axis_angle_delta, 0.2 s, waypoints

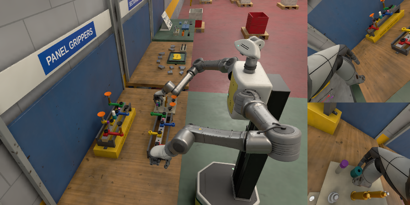R 665 -315 49, 0 -1 -100, 92 -38 0, 26, tips 14 21 134, 16 80 135, 7 47 80, -11 43 71. L 502 551 333, 0 0 -100, -98 20 0, 26, tips 14 -21 134, 16 -80 136, 7 -47 80, -11 -44 71. Base. Camera 379 1150 1134, 18 -79 -58, -98 -18 -5

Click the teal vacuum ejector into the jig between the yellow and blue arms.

right position: 0.0 0.0 0.0; rotation: 0.75 0.65 -0.13 0.6; gripper: 1.5; thumb: 0.2 0.8 0.0; index: 0.0 -0.7 0.0; middle: 0.0 0.0 -0.1; ring: 0.0 0.0 0.0
left position: 0.0 0.0 0.0; gripper: 2.6; thumb: 0.0 0.0 0.0; index: -0.1 0.0 0.0; middle: 0.0 0.0 0.0; ring: 0.0 0.0 0.0
base: 0.0 0.0 -0.1
